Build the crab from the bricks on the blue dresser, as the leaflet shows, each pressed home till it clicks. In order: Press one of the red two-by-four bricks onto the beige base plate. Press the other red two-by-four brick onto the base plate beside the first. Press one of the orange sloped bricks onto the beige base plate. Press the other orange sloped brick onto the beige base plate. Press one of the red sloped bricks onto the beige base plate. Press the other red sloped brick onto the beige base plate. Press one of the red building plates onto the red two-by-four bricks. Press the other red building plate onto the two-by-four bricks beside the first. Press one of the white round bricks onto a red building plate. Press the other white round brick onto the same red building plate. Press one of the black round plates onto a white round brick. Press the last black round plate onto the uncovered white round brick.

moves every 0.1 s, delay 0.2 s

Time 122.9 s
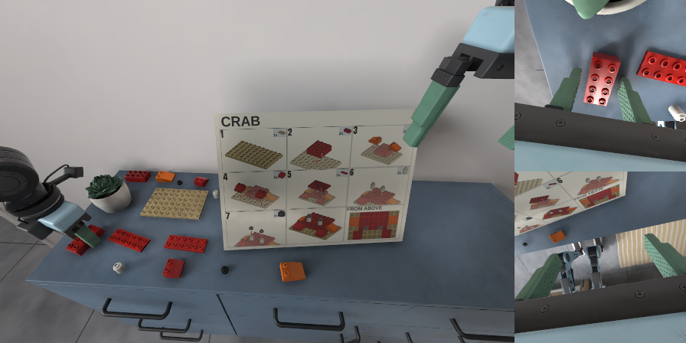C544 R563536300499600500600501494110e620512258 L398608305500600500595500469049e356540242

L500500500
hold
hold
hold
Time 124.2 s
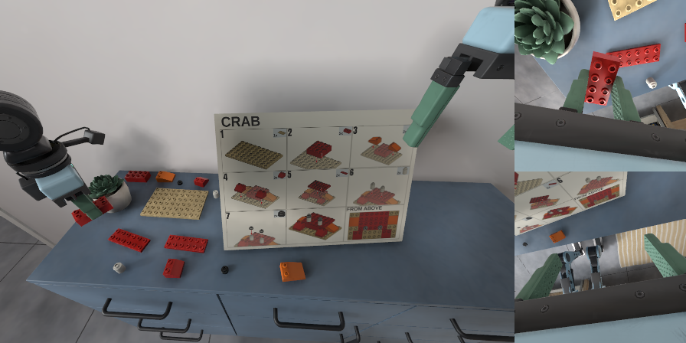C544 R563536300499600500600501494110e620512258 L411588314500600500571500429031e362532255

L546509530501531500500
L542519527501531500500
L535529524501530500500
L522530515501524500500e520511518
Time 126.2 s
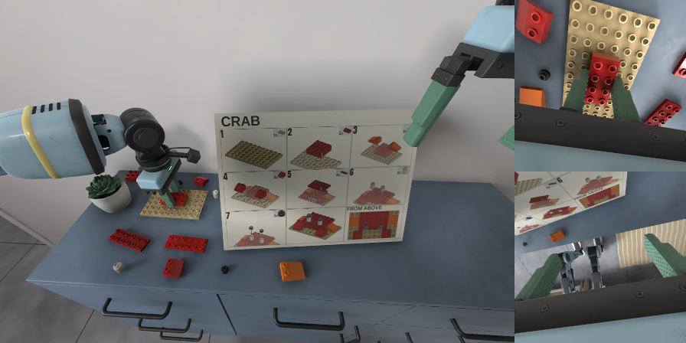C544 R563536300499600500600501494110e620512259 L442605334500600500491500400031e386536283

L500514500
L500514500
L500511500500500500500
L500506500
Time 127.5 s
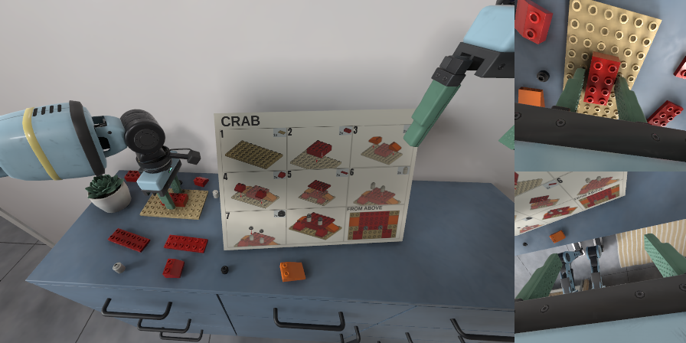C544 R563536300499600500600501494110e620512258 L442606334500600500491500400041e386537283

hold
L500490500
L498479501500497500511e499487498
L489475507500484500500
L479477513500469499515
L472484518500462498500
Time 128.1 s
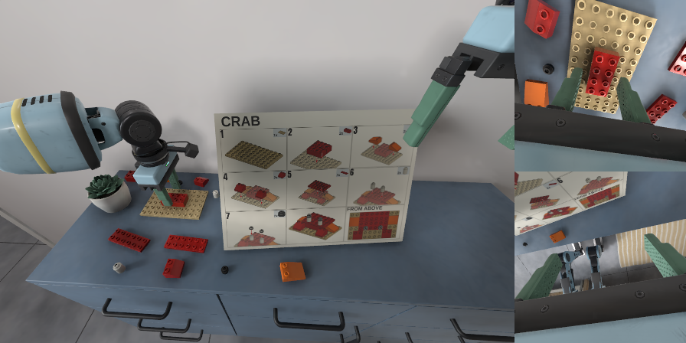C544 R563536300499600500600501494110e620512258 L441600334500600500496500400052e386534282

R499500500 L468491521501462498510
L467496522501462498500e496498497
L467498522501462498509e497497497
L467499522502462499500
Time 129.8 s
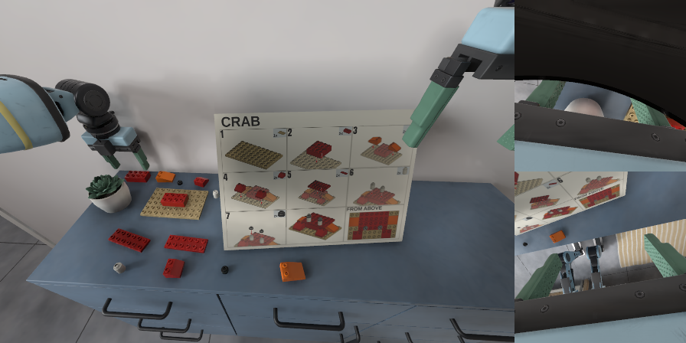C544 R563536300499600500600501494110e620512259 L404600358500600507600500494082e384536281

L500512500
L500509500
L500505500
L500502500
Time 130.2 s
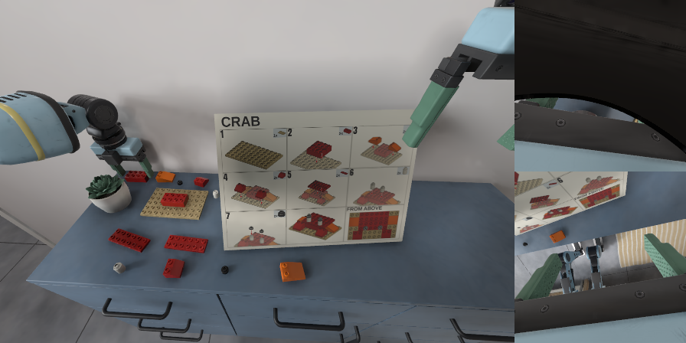C544 R563536300499600500600501494110e620512258 L404607359500600507600500494082e384539282

hold
L500500500500500500468
hold
hold
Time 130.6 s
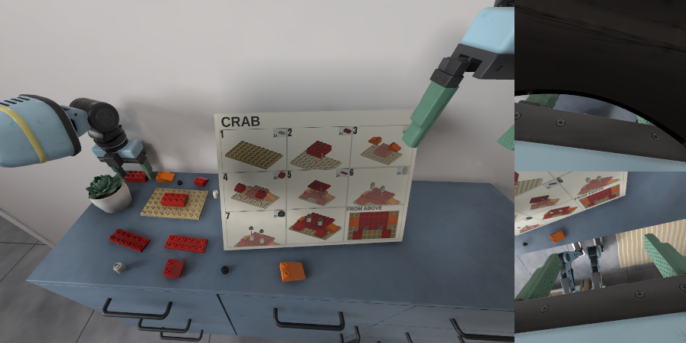C544 R563536300499600500600501494110e620512259 L404608359500600507600500494081e384539282

hold
hold
hold
L500489500
L503477498
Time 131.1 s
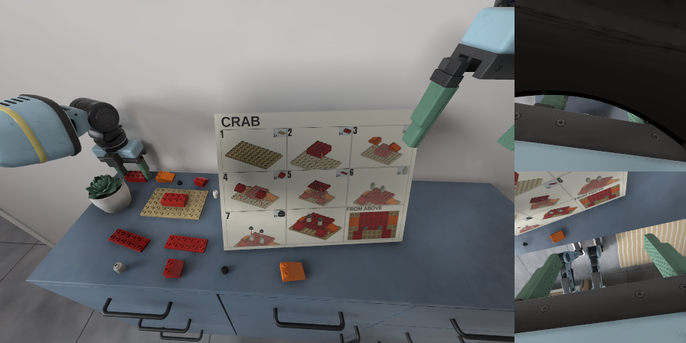C544 R563536300499600500600501494110e620512259 L404608359500600507600500494063e384539282

L517471492
L534474485500501500500e498484497
L546483481e502485500
L553493478499501500500e506489503
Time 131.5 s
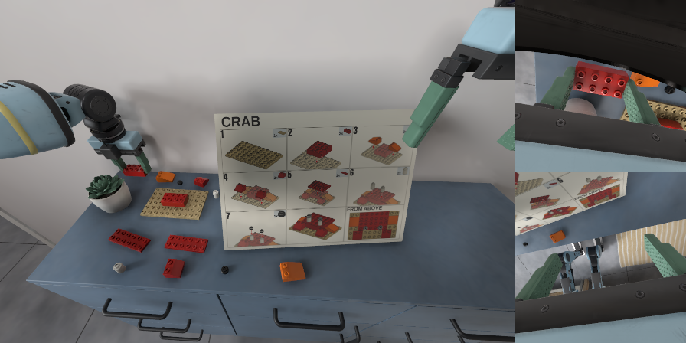C544 R563536300499600500600501494110e620512259 L410599356500600508600500494063e383536281

L556501476
L554505476499501500500
L542507482500501499500
L527509488500501499500
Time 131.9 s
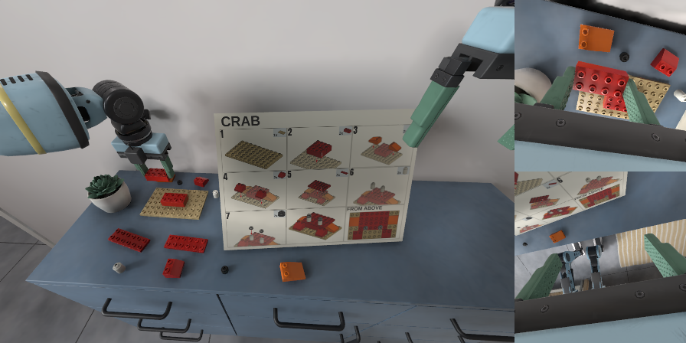C544 R563536300499600500600501494110e620512258 L435596345500600507600501492063e387531283

L512507495
L504503499
hold
hold
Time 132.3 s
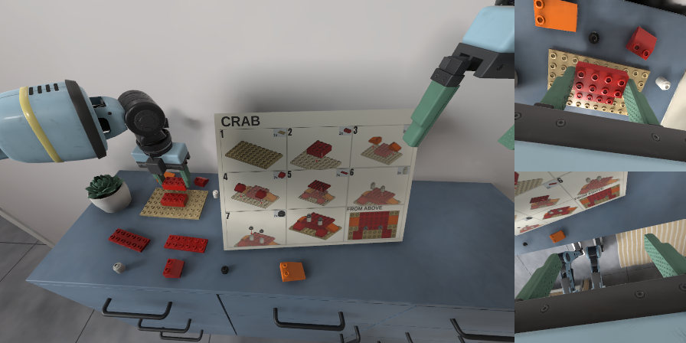C544 R563536300499600500600501494110e620512258 L442599342500600507600500491063e389532284

L500505500
L500510499500499500500e500501500
L500512499e501502501
L500510500e501502501
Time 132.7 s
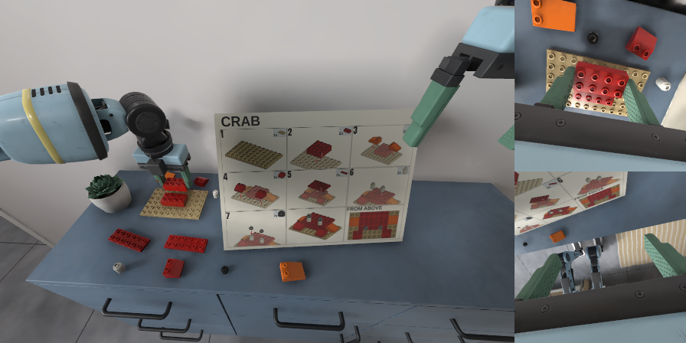C544 R563536300499600500600501494110e620512259 L443600342500600507600500491063e389532284

L500508500
L500506499
L499505499
L499504500
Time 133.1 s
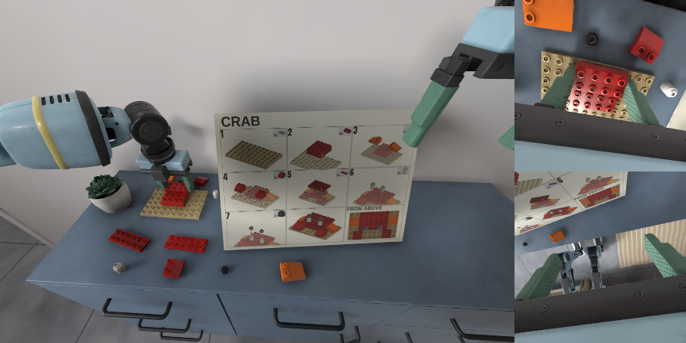C544 R563536300499600500600501494110e620512258 L443604342500600507600500492063e389533285

L500504500
L500506500
L500509500
L500511500
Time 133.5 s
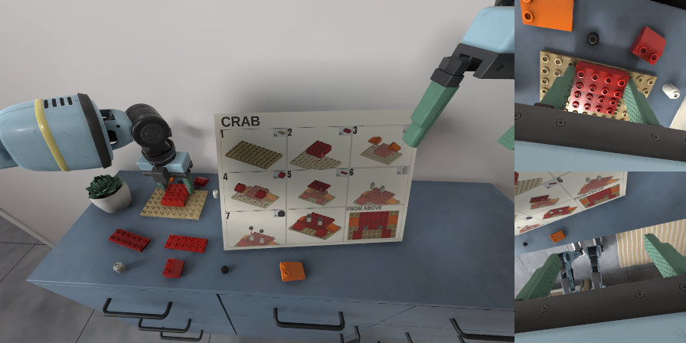C544 R563536300499600500600501494110e620512259 L443605342500600507600501492063e389534285

L500512500
L500514500
L500514500
L500511499
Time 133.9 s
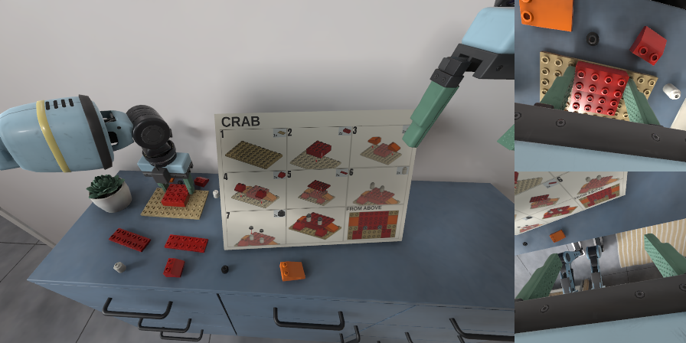C544 R563536301499600500600501494110e620512259 L443606342500600508600500492063e389535285

L500506499
L500502499
L500501499
hold
L500500500
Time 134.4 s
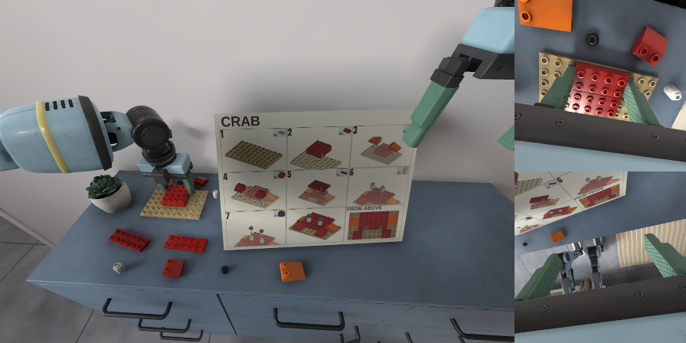C544 R563536300499600500600501494110e620512258 L443606342500600508600500492063e389535285

hold
L500500500500500500510
hold
hold
hold
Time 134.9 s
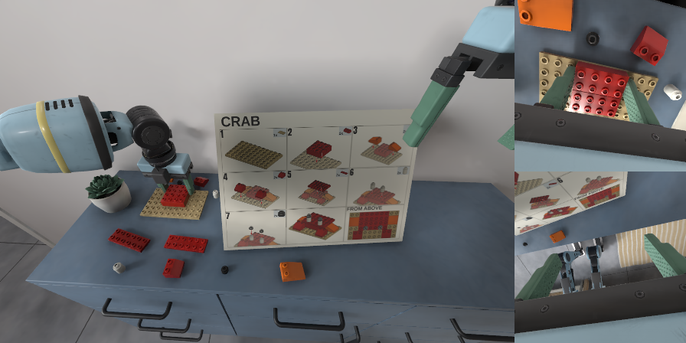C544 R563536300499600500600501494110e620512258 L443606341500600507600500492068e389535285

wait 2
L500491500
L498481502500500500494
L490473511501499500500
L480473521503497500495
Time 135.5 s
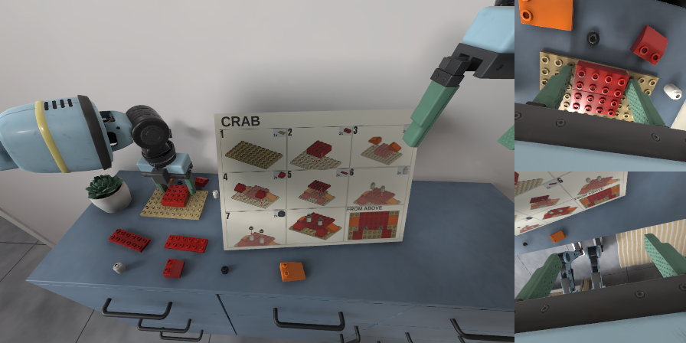C544 R563536300499600500600501494110e620512258 L442603342500600507600500492072e389533284

L471483529504496499500e498493498
L467497533503496500500
L473506527503497500500
L484510516
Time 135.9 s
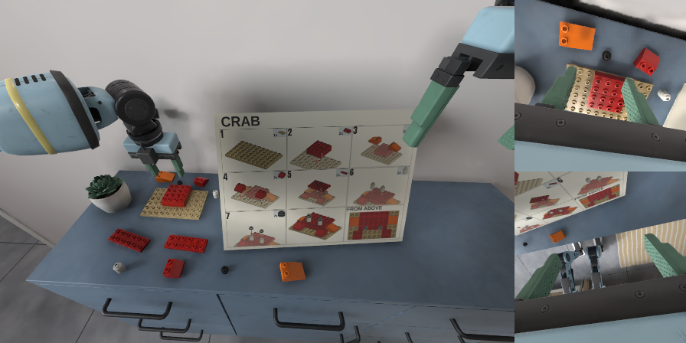C544 R563536300499600500600501494110e620512259 L435595350501599511600500496062e388531284

L492508507
hold
hold
hold
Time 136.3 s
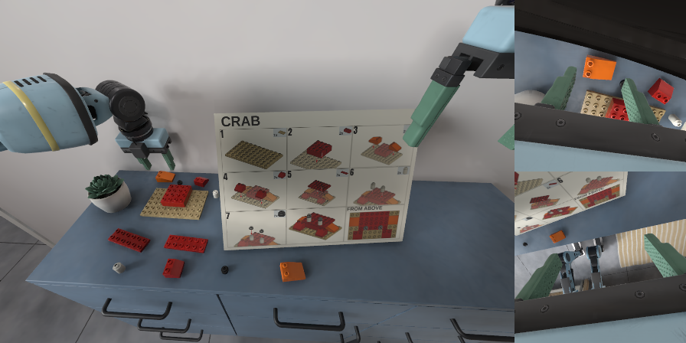C544 R563536300499600500600501494110e620512258 L426598358500599513600500498062e389533284

L501510501
L501520501501500500500
L500522500
L500518500
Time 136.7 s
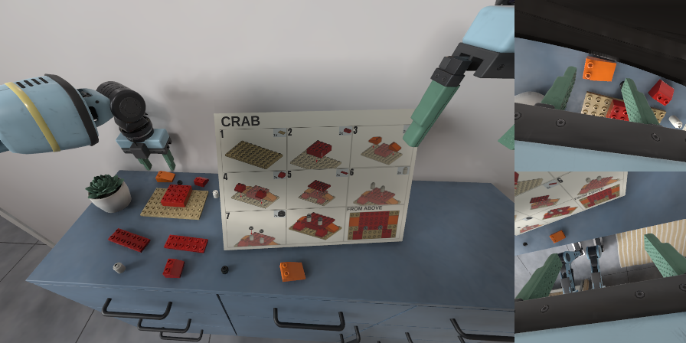C544 R563536300499600500600501494110e620512259 L427599358500599514600500498062e389534285

L500514500
L500510500
L500506500
hold
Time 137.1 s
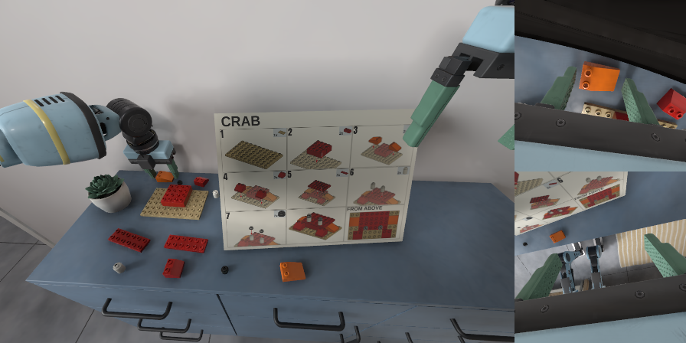C544 R563536300499600500600501494110e620512258 L427607358500599514600500498062e389538285

L500500500
L500500500500500500472
hold
hold
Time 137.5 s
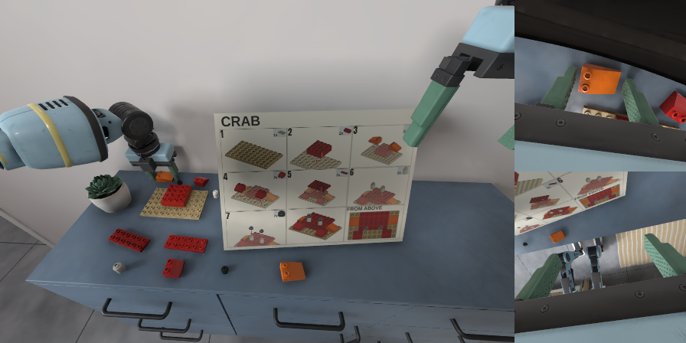C544 R563536300499600500600501494110e620512258 L427609358500599514600500498062e389539285

hold
hold
hold
L500489500e501492501
L500476499500501500500e499487499
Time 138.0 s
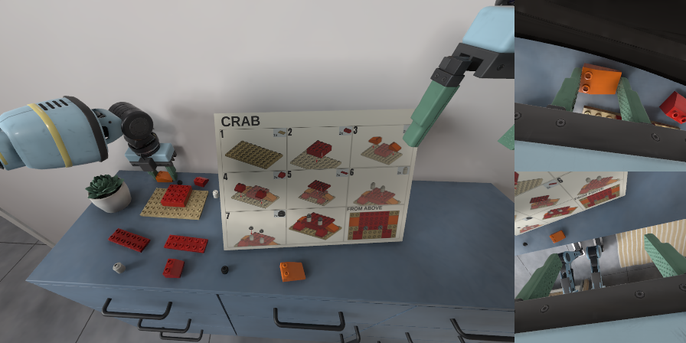C544 R563536300499600500600501494110e620512258 L427609358500599514600500498047e389539285

L500462497500507500500e496483496
L500454492500514500500e491480491
L501457476499521500500e482481485
L501467460499527501500
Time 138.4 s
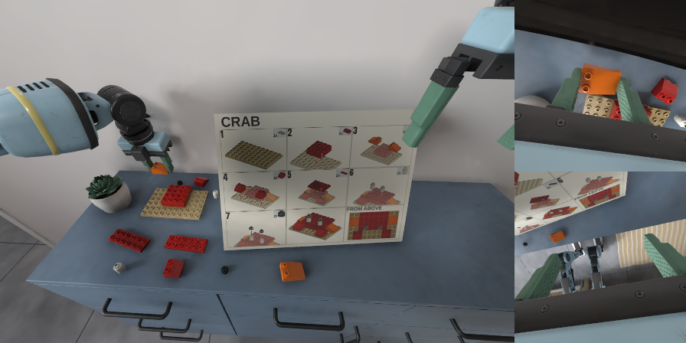C544 R563536300499600500600501494110e620512258 L427597357501599514600500491047e388534284

L500481449500529500500
L496493443499529500500
L488500442499530500500e466504461
L481502444499530500500
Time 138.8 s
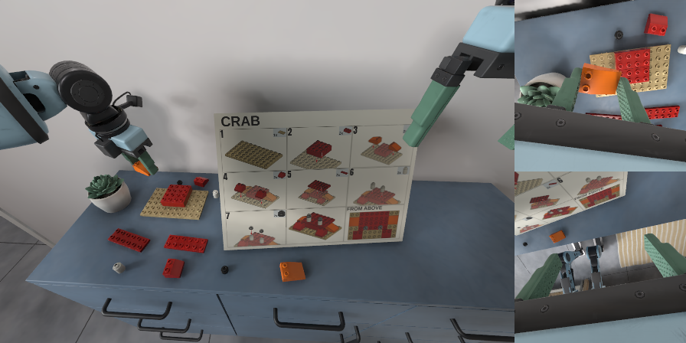C544 R563536300499600500600501494110e620512259 L427584339506599513588501453047e377528274

L472501449499530500500
L464502454499530500500
L459509459499529500500
L459519465499529501500
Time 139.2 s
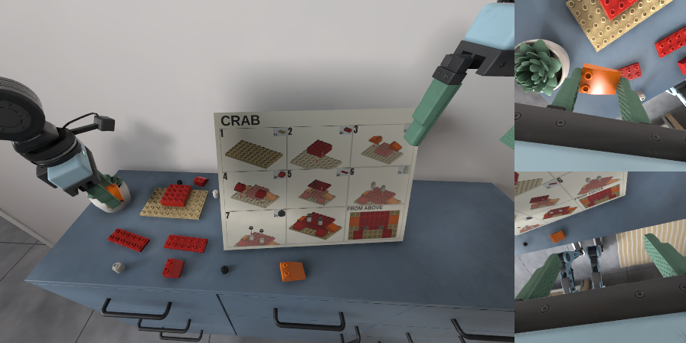C544 R563535300499600500600501494110e620512258 L417584316511599509558501419047e362531255

L468534475499530501500
L479547485499529501500
L489543493500522500500
L496530497501515500500
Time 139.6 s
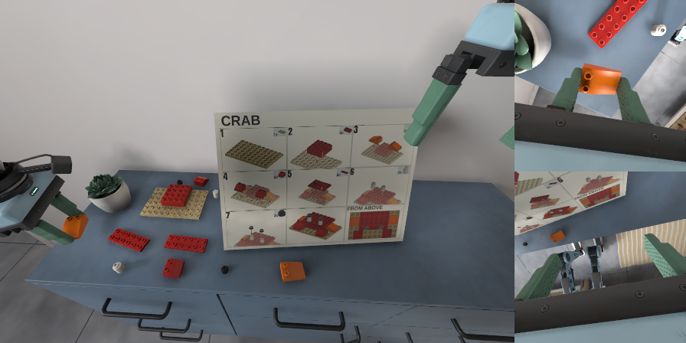C544 R563535300499600500600501494110e620512259 L401598302514599501512500401047e354540236

L499516499500508500500e500499502
Le500497502
hold
hold
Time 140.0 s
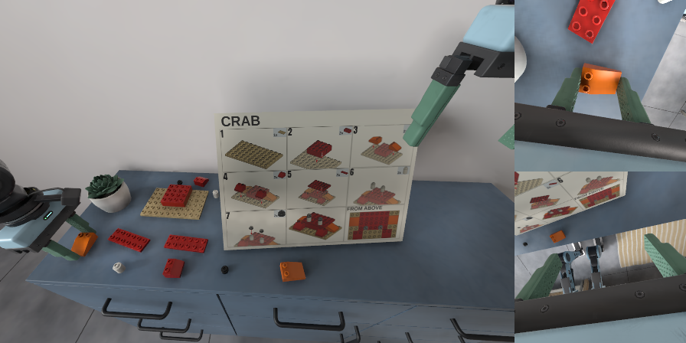C544 R563536300499600500600501494110e620512259 L400607301514599499498500400047e354542236

L500503500
L500506500
L500506500
L500503500
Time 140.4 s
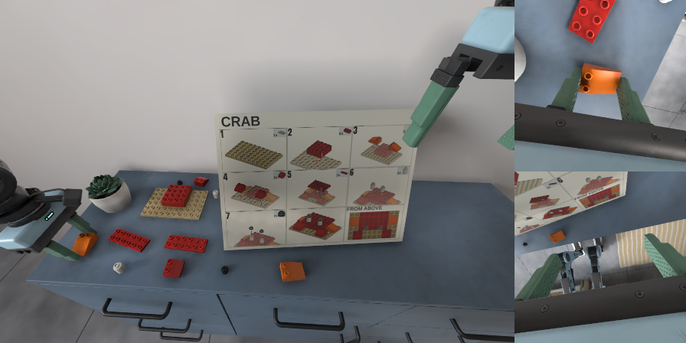C544 R563536300499600500600501494110e620512259 L400608301514599499498500400047e354541236

L500501500
L500501500501500501511
hold
L500501500500500500500
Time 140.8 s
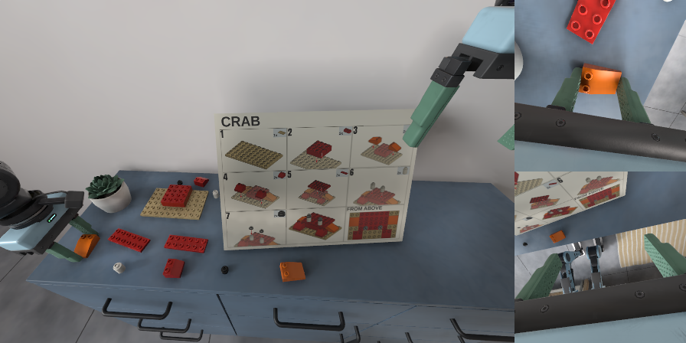C544 R563536300499600500600501494110e620512259 L400609301514599499498500400049e354542236

hold
hold
hold
L500489500
L500480500500498500500
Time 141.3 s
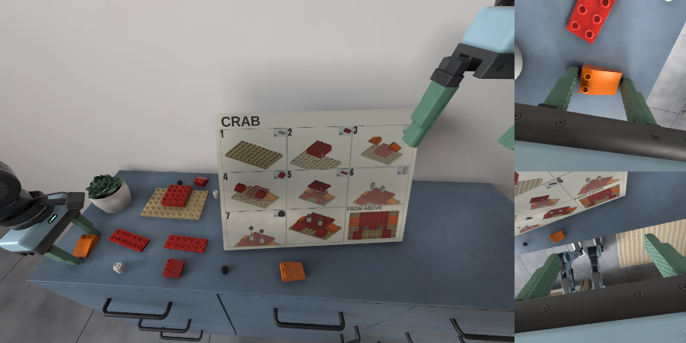C544 R563536300499600500600501494110e620512258 L400609301514599500498500400058e354542236

L500480500500486501500
L500486500500473502496
L500491500499465503500
L500493500498462503496
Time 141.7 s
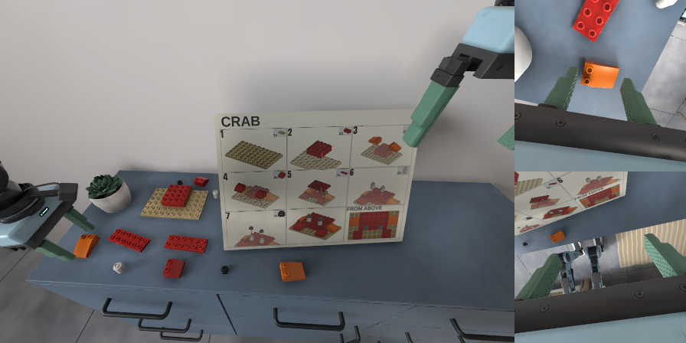C544 R563536300499600500600501494110e620512259 L400602301512599502513500401058e353541235

L500494500498462503500
L500494500498461502500
L500494500498461502500
L500495500497461502500e501495508
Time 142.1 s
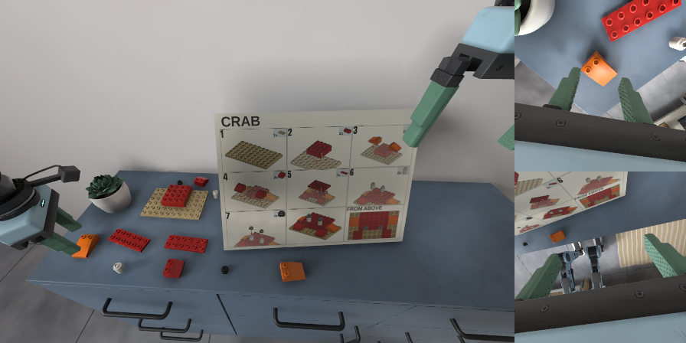C544 R563536300499600500600501494110e620512258 L399599301506600505558500419052e354541235

L501497501497461501500e502495509
L501498502497463501497
L500501502497470500497
L500502501498479500500
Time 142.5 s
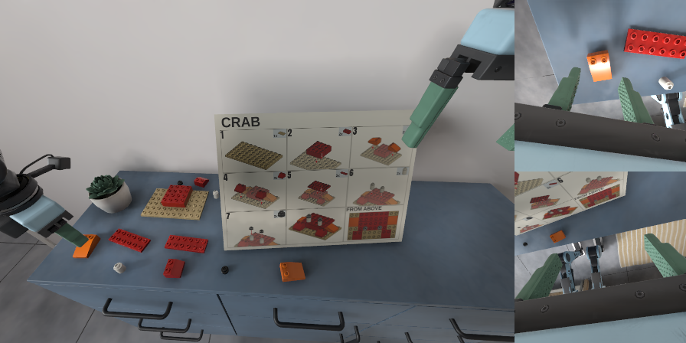C544 R563536301499600500600501494110e620512259 L400597302500600502596500472052e355539239

L500502500499489500500
hold
hold
hold
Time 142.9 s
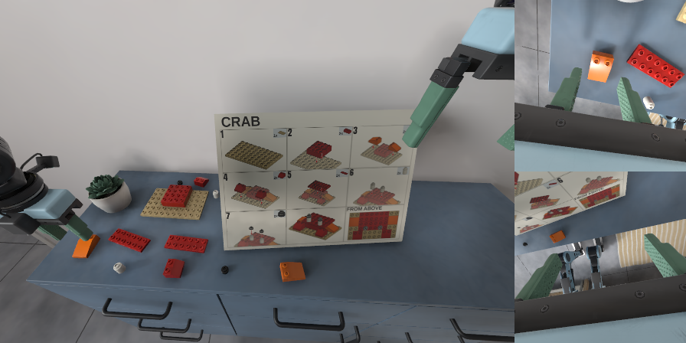C544 R563536300499600500600501494110e620512258 L400598302500600500600500498049e355539240

hold
L500509500
L499517500
L499519500
L500517500
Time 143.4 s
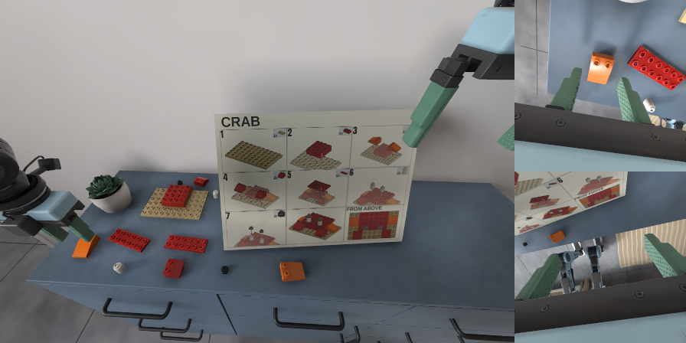C544 R563536300499600500600501494110e620512259 L400601302500600500600500498049e355540240

L501513500
L500509500
L499505500
hold
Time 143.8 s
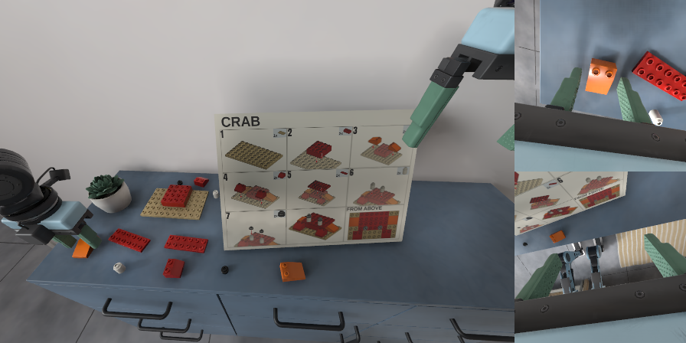C544 R563536300499600500600501494110e620512259 L400607302500600500600500498049e355541241

L500501500
L500500500500500500469
L500500500
hold
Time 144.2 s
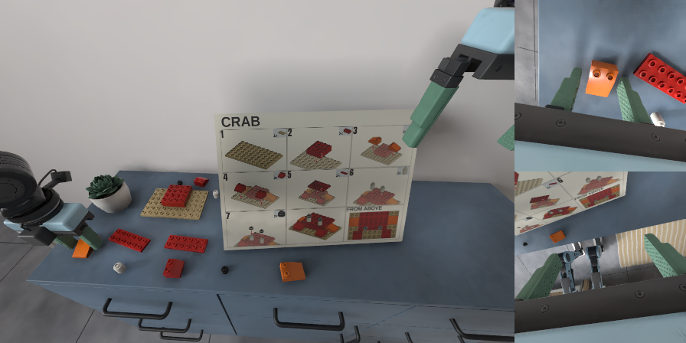C544 R563536300499600500600501494110e620512259 L399608302500600500600500498048e355541241

hold
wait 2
L501489500500503500500e499495500
L503478501500507500500e500493500
L514472504500519500500e503491510
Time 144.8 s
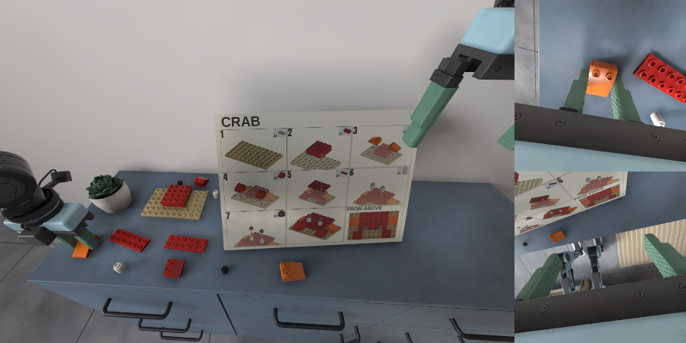C544 R563536300499600500600501494110e620512258 L399608302500600500600500498031e355541241

L528474508500532501500e508489522
L538483513500538501500e514488533
L541494517500538500500e518489539
L539499524500538500500
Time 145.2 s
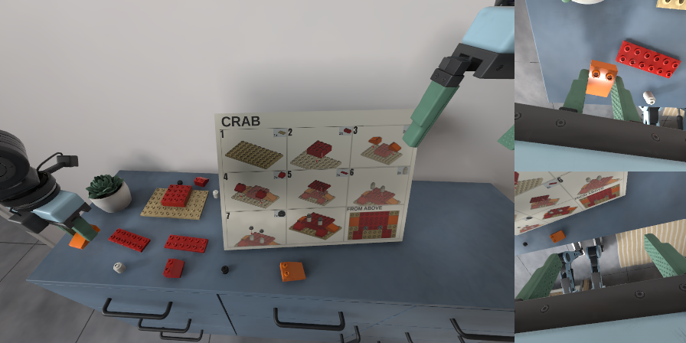C544 R563536300499600500600501494110e620512259 L406597304500600500595500470031e357537245

L534500531500538500500
L526500537500538500500
L518500542500538500500
L510502545500538500500e526496529
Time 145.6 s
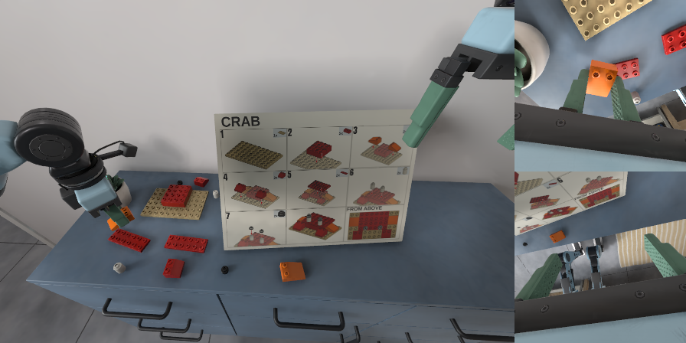C544 R563536300499600500600501494110e620512259 L422596314499600500563500422031e366534263

L504503545501537500500
L501507534501530500500
L500510520501520500500
L499507509501510500500
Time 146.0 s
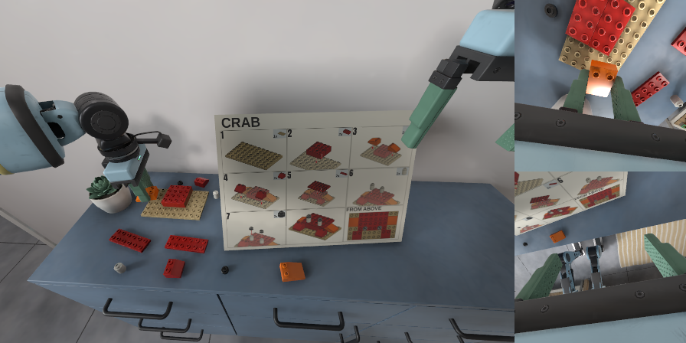C544 R563537301499600500600501494110e620512259 L428597333500600499510499401031e378533276

hold
hold
hold
L500505501
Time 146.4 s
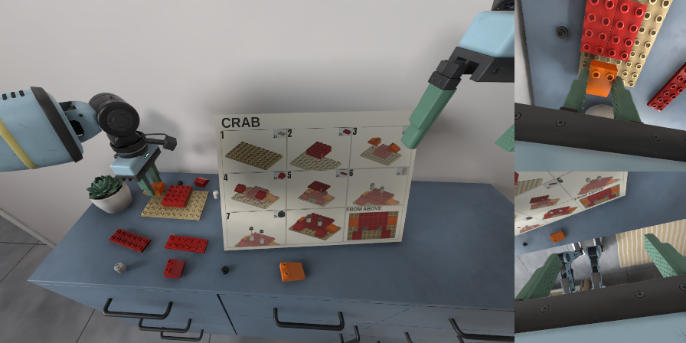C544 R563537301499600500600501494110e620512259 L428600339500600500491500400031e381535279

L501509500
L501511500
L500510500
L501508500
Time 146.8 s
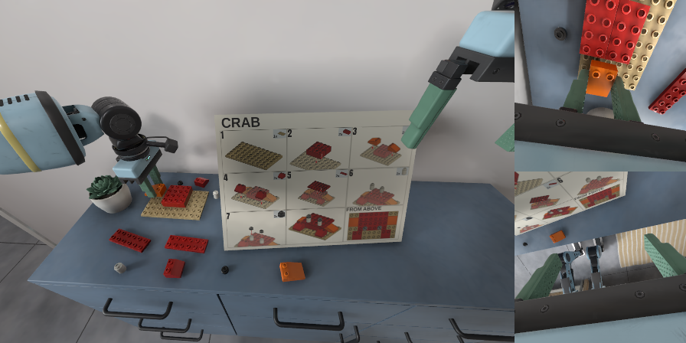C544 R563537301499600500600501494110e620512259 L428602339500600500492500400031e381536279

L502506500
L501505500
L500504500
L500503500
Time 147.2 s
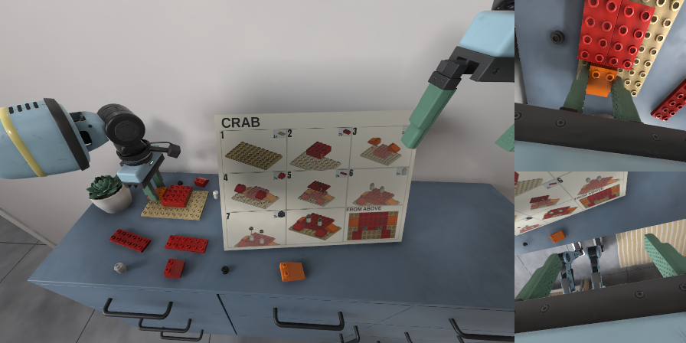C544 R563537301499600500600501494110e620512259 L429606339500600500492500400031e382538280

L500505500
L500507500
L500509500
L500511500
L500513500
hold
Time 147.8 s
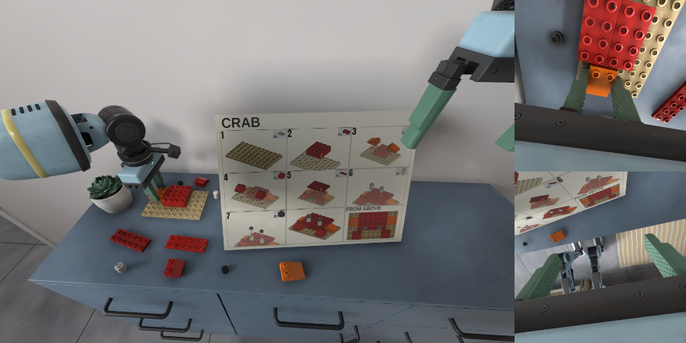C544 R563537301499600500600501494110e620512259 L429606339501600500492500400031e382539280

hold
L500505500
L500501499
L500500500
